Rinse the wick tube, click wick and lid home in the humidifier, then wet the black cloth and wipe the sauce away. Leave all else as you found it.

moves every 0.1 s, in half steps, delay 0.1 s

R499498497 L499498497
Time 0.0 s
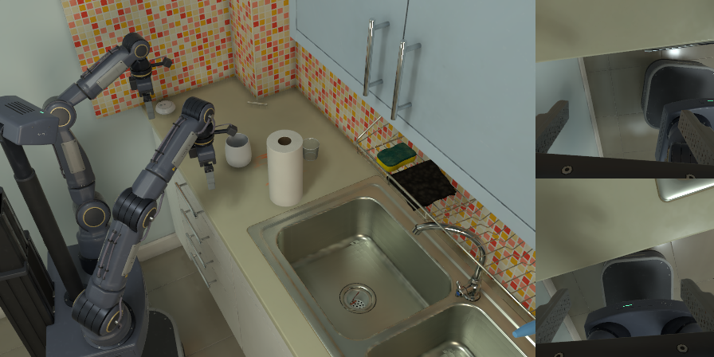C543 R446786568500600500525500403110e405760510 L393779647500600500525500403110e333752607

R499496497 L499496497
R499490497e500490500 L499488497e500490500
R498480496e499478497 L498478496e500480500
R497468498e499468497 L497468498e498468499
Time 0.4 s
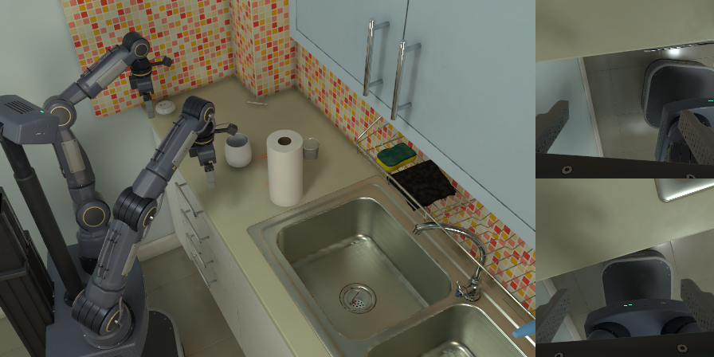C543 R446785568500600500525500403110e405760510 L393778647500600500525500403110e333752607

R499460497e500462500 L497462498e500462500
R499452497e501458503 L499452497e502456501
R499444497e497456508 L499444497e505456503
R497446498e493456507 L498444499e505456503
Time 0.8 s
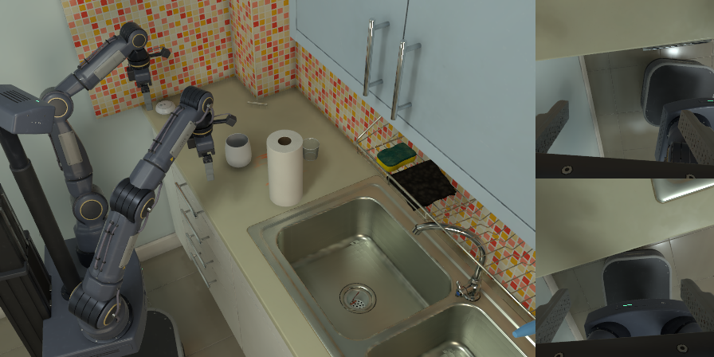C543 R446776568500600500525500403110e405752510 L393769647500600500525500403110e333744607

R497448498e494454506 L499446497e504454501
R498450499e500454500 L498450496e501452498
R499452497e500454500 L498452496e501454498
R499452497e500454500 L499452497e501454498
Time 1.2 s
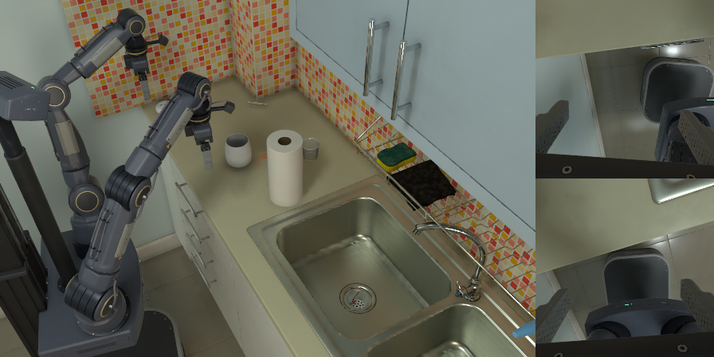C543 R446765568500600500525500403110e404742511 L393758647500600500526500403110e334734608

R498452496e501454498 L499452497e501454498
R499452497e501454498 L497452498e500454500
R499450497e501454498 L497450498e500454500
R498452499e501454498 L498452496e500454500
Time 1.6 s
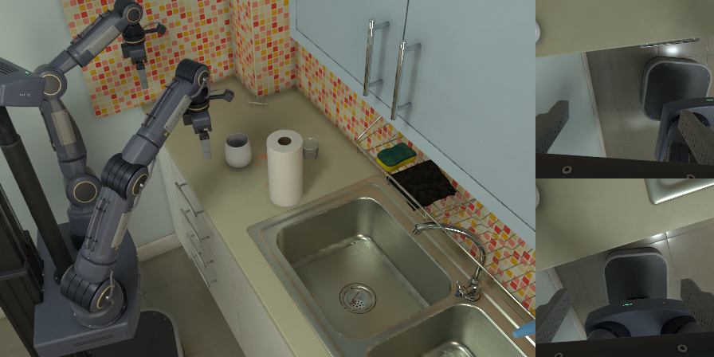C543 R446755568500600500525500403110e404732511 L393749647500600500526500403110e334724607

R498452496e503454499 L499452497e500454500
R498450496e497454501 L499450497e502454501
R498450496e500454500 L499450497e502454501
R498450499e500456500 L498452496e500454500
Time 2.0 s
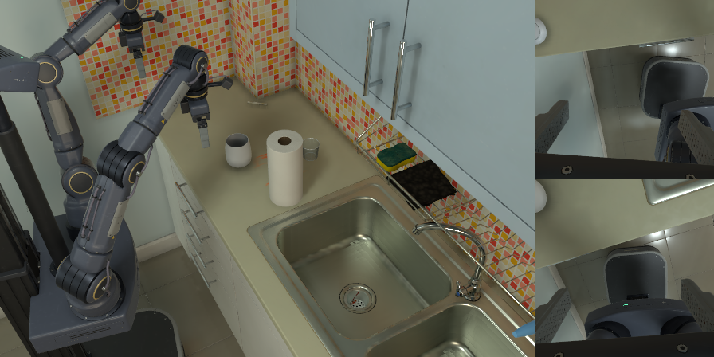C543 R446745568500600500525500403110e404722511 L393738647500600500525500403110e334714607

R499452497e500456500 L498452496e501454498
R498450499e502454501 L498450496e501452498
R498452496e504454498 L497452498e501452498
R498454496e504456498 L497452498e501454498
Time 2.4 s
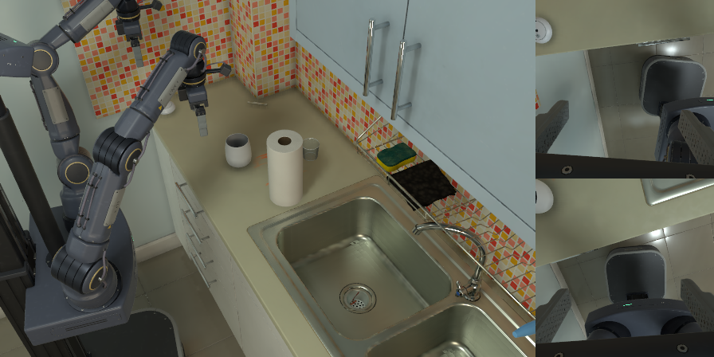C543 R446735568500600500525500403110e404712511 L393729647500600500525500403110e334705607

R499454497e503456499 L499454497e502456501
R499458497e505456496 L499458497e498454499
R498466496e504456491 L498466496e497458498
R498476496e502468494 L498474496e497470498
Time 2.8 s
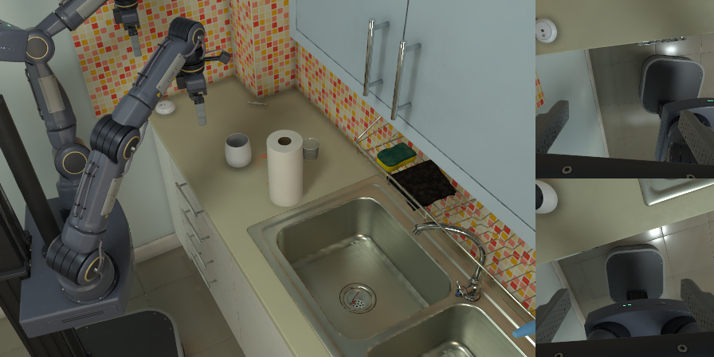C543 R446727568500600500525500403110e405703510 L393720647500600500525500403110e334695607

R498486496e500486500 L498486496e500486500
hold
hold
hold
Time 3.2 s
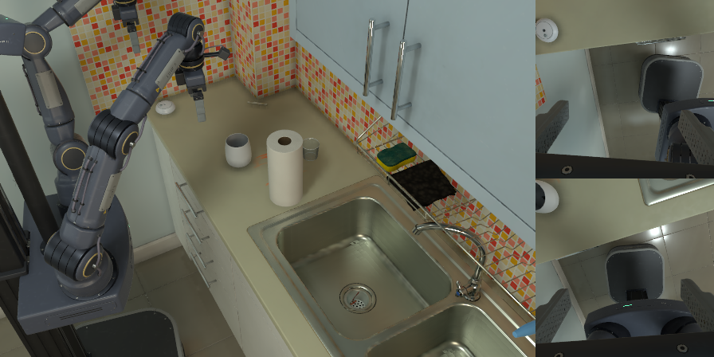C543 R446724568500600500525500403110e405698510 L393718647500600500525500403110e333691607

hold
B504500499
B516500495
B532500490
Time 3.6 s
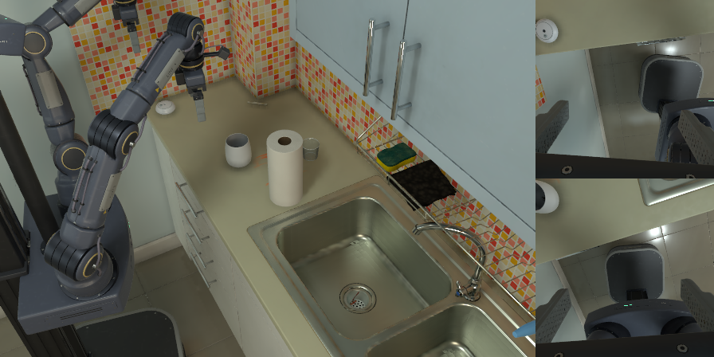C543 R447724568500600500525500403110e406699510 L393718647500600500525500403110e334691607

B546499485
B552499483
B549499485
B539500488
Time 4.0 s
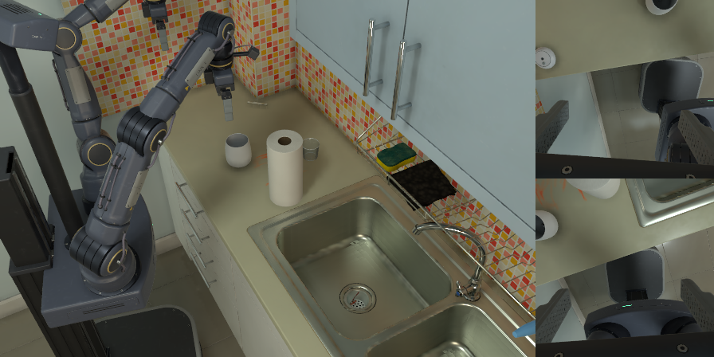C543 R468725568500600500521500402110e421699511 L418718649500600500521500402110e353691611

B522500493
hold
hold
hold
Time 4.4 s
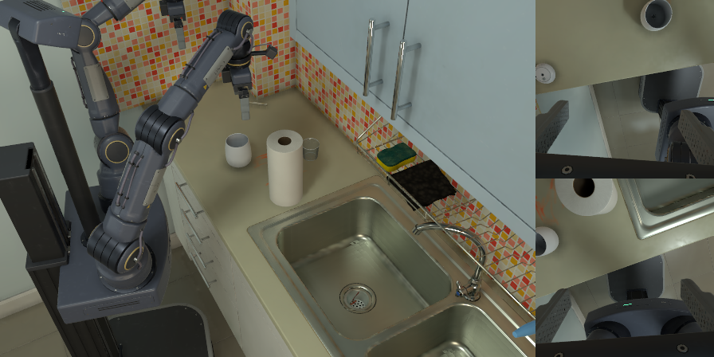C543 R475724568500600500519500402110e431698512 L427718650500600500519500402110e365691613

hold
hold
hold
hold
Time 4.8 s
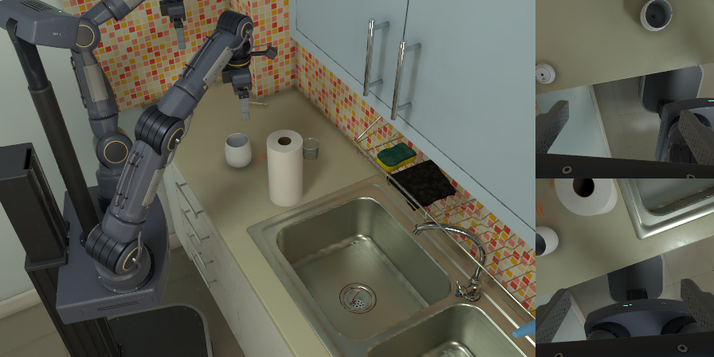C543 R476724568500600500519500402110e431699512 L427718650500600500519500402110e365691614

hold
hold
L499498497
R499500494 L498500499500500500460
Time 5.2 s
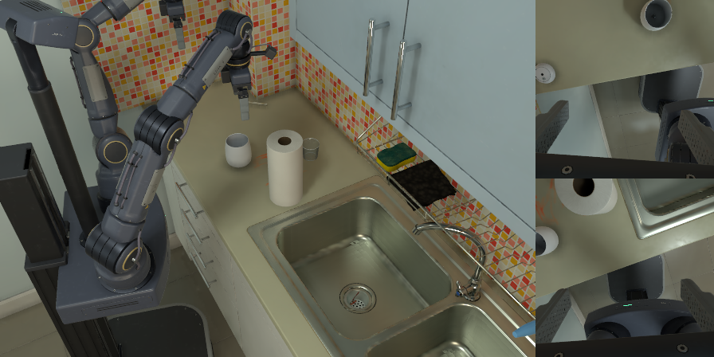C543 R476724568500600500519500402110e431699512 L427718650500600500519500402110e365691614

R504500483502498497500 L502510504501500498460
R512500467503494495500 L507524514501500498460
R525502440507490490500 L516546530501500496460
R535506418509486487500 L528568545501500491460
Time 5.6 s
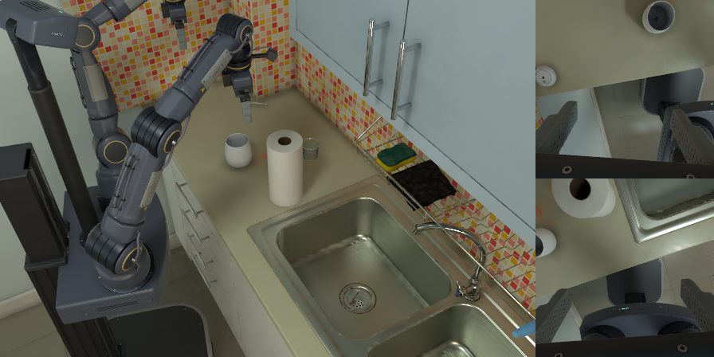C543 R477725563502600501522501402110e430697508 L428721653501600500519500402086e365691614

R541506400511484483500 L532582554502502489471
R543506394512482482500 L534588558504502491500
R547504392513482480500 L535592563504500491500
R545506394510482480500 L536590562502500489500
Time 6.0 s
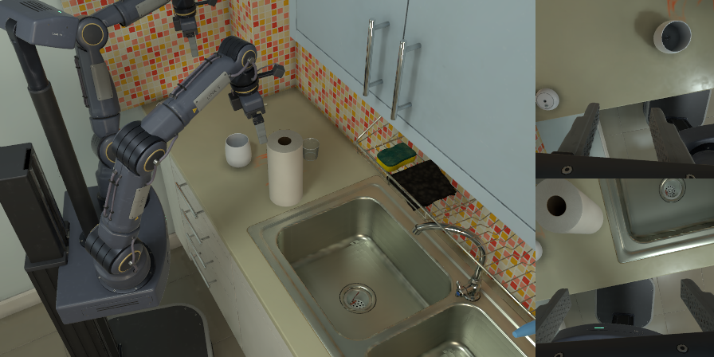C543 R486726543514599510534505406110e425692488 L436739664507600501518500402049e369691615

R545506394509482479500 L534590561502500489500
R545506394509484479500 L534588561504500491500
R547504392509484479500 L535590563504500491500
R545504394507484478500 L536590562502502489500
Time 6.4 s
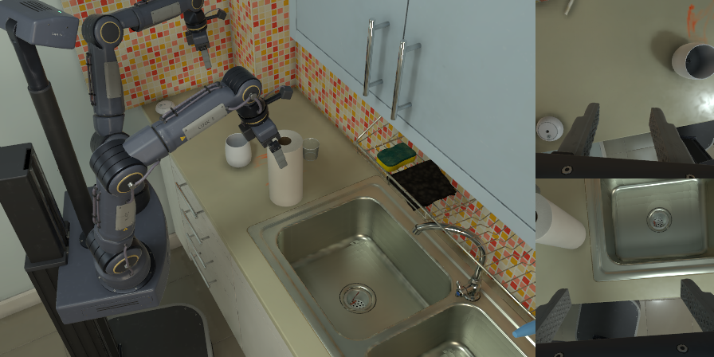C543 R496728521526595520546506412110e417690472 L443758677513599502518499402049e378693621

R545506394507484478500 L537592565502502489500
R542504399507484478500 L537592565502500489500
R534502419505488482500 L536588562505500489500
R522502440502492487500 L536588562505500489500
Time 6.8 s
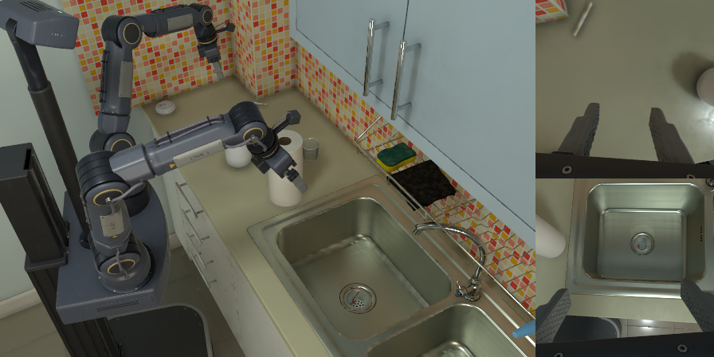C543 R506729500537589528557502418110e410691464 L451777690520598502518499402049e389699630

R512500467500496493500 L535590563502502489500
R504500486499498497500 L537590565502502489500
L537592565504500491500
L536588562504500491500
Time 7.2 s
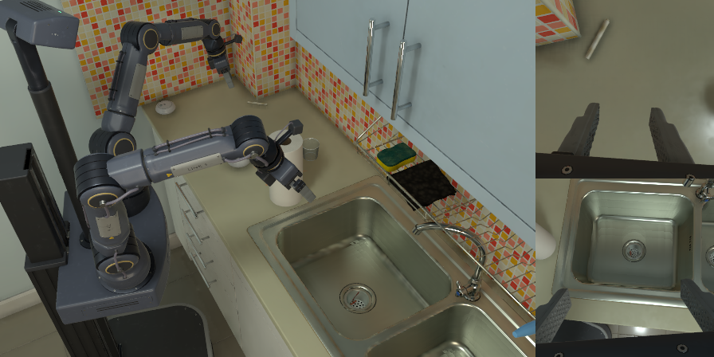C543 R508730495540587529559500420110e409691463 L459796704526596504517499401049e398710641

L536586559504500491500
L533578555502500489500
L526558541503500492500
L517536525502500494500
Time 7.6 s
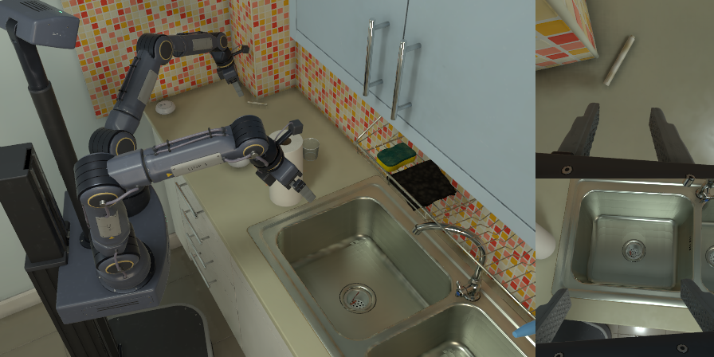C543 R508730495540587529559500420110e409691463 L466814716532595505517499401049e405727652

L507514512
hold
hold
hold
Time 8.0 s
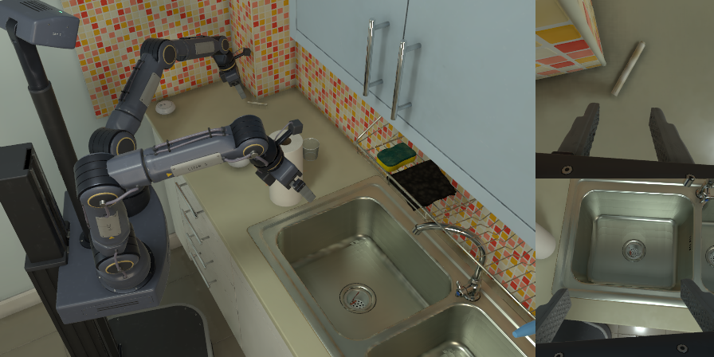C543 R508730495540587529559500420110e409691463 L467817718534594505517500401049e406732655

hold
hold
R498498496 L499496497
R496498495 L498494496
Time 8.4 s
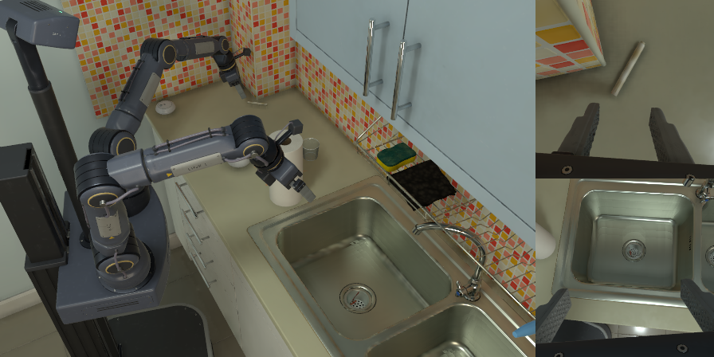C543 R508730495540587529559500419110e409691463 L467817718534594505517500401049e406732655

hold
hold
L499498497
hold
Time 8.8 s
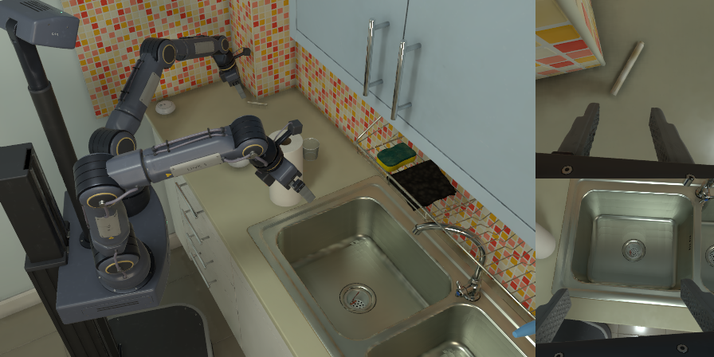C543 R508729494540587529559500419110e408691462 L467817718534594505517500401049e406732655

L501500498501500498471
L504502501502500494500
L512506500503500488500
L518510502505500482500
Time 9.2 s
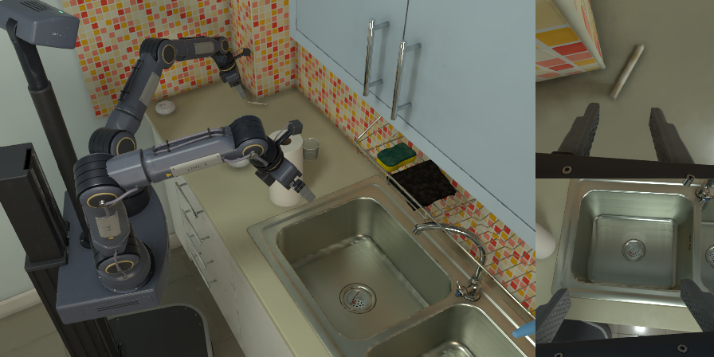C543 R508729494540587529559500419110e408691462 L468817718536593506517500401049e406732655

L523514501505500477500
L528516501505500474500
L528518501504500472500
L527518503504500472500
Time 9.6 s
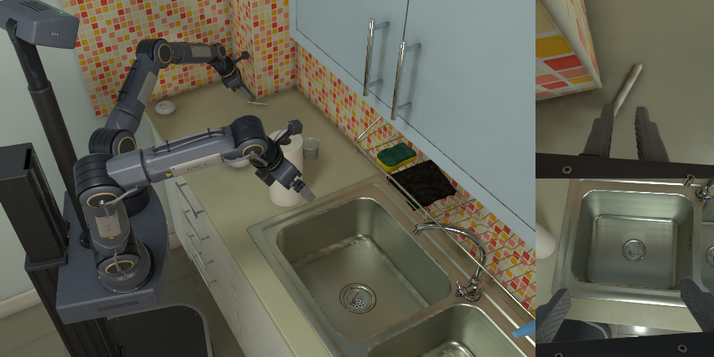C543 R508729494540587529559500420110e408691462 L474821719551586509517500401020e403734657

L526516505505500474500
L527514503505500477500
L521516501504500479500
L516518501504500483500
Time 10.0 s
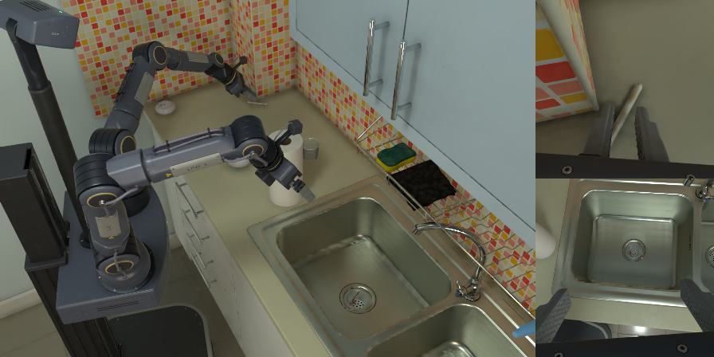C543 R508729494540587529559500420110e408691463 L480825720565575511517500401020e398740662

L510518499502500489500
L508518498
L503514499
L501512498
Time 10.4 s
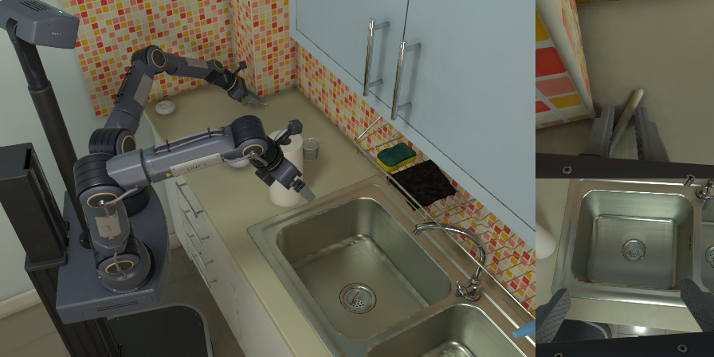C543 R508729494540587529559500419110e408691463 L482829720570571512517500401020e395745664

L498506499
hold
hold
L498502499500500500479
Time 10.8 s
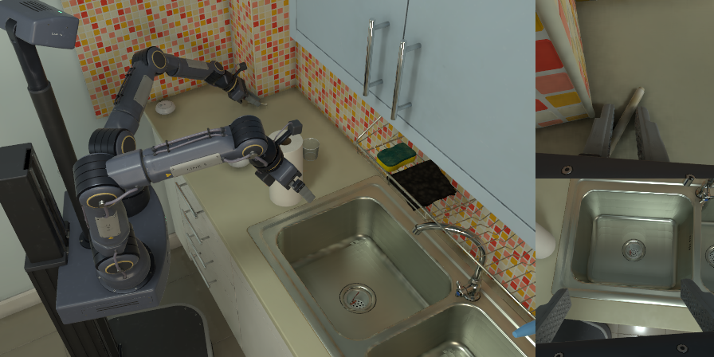C543 R508729494540587529559500420110e408691463 L482830720570570512517500401020e396747665

hold
hold
hold
hold
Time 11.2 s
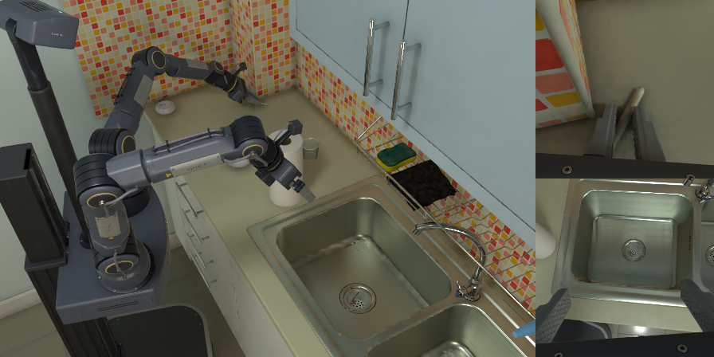C543 R508729494540587529559500419110e409691463 L482830720570570512517500401009e395747665

hold
R498500499501500498460 L498500499
R499506502 L494490494
R499516504501502498500 L489474488
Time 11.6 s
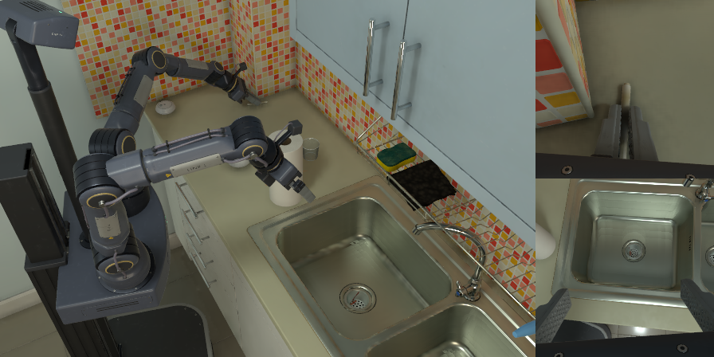C543 R508730494541586530559500419110e408691462 L482830720570570512517500401007e395747665

R502530511501504498500 L486448474500502500500
R504544517502506497500 L485430457500504500500
R507554519502506497500 L498428434503508499500
R507560522502506497500 L511432414504514498500
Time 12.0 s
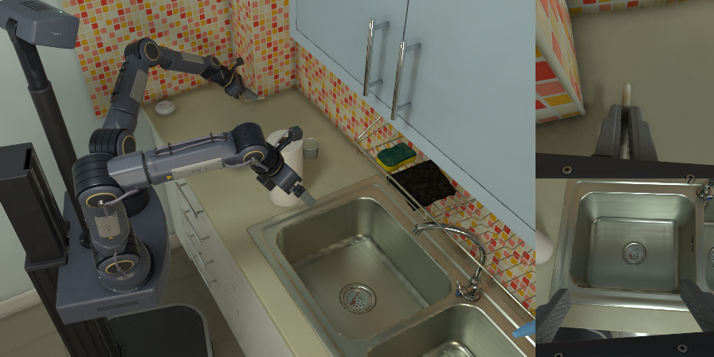C543 R509737498543586529557500418109e408691462 L479820714570570511515501401007e392737662

R509560523503506495500 L520436403504518498500
R509560523503506495500 L523434398502518497500
R507560522503506495500 L524436397503518495500
R507558522504506498500 L523438398503518495500
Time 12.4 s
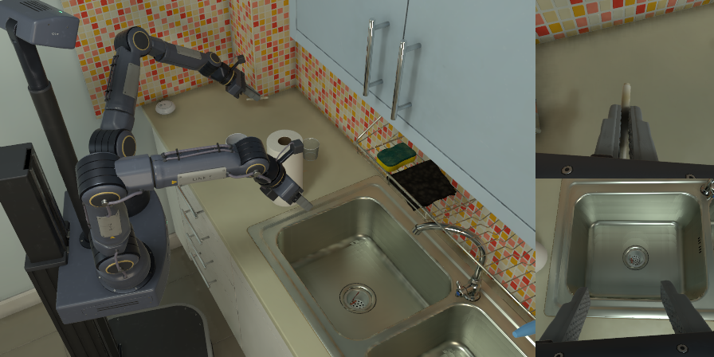C543 R512750503546584529553499415070e409691463 L484807694572569505504503400007e388723655

R507556522504506498500 L523436395505520496500
R509550520502506497500 L523436395505518496500
R504536512502504497500 L522438397503518495500
R500520507502502497500 L522438400504518493500
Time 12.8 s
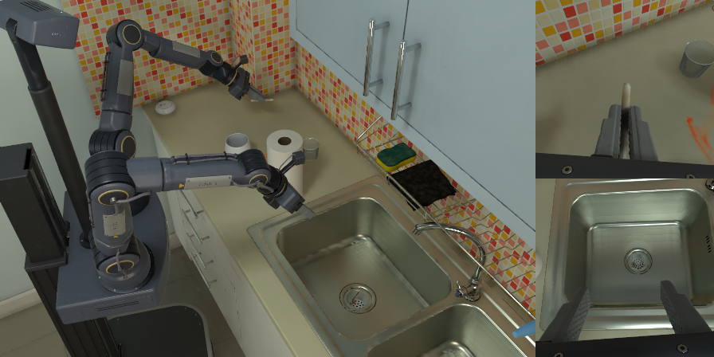C543 R514761508549582528550500413070e413691465 L489794673575566498491507401007e385713648

R499508502501502498500 L523436398504518493500
L522436397504518493500
L523436398504516493500
R498498499 L522438400505516492500
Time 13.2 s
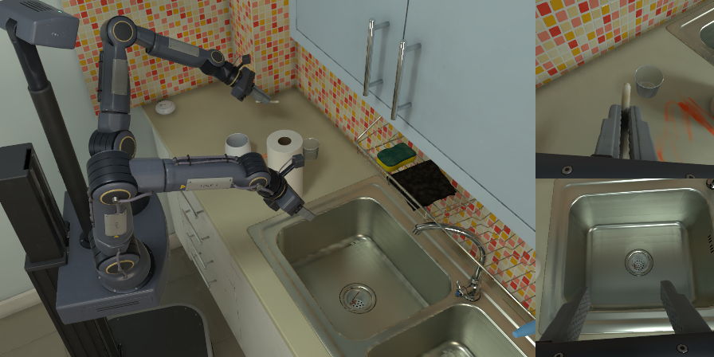C543 R514763508550582528549500413070e414692465 L493781652577563490479511403007e383705640

L523436398505516492500
L521438402505516492500
L520438403505516492500
L518444409504516493500
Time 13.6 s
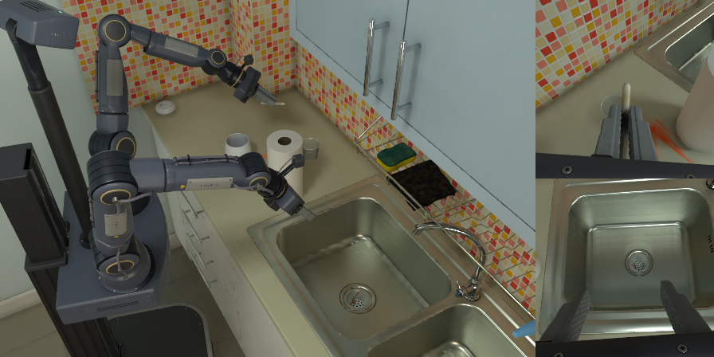C543 R514763508550582528549500413070e414692465 L498768631579559484469516406007e382700632

L514460435503510495500
L510472456502506497500
L503486481501504498500
L499494494
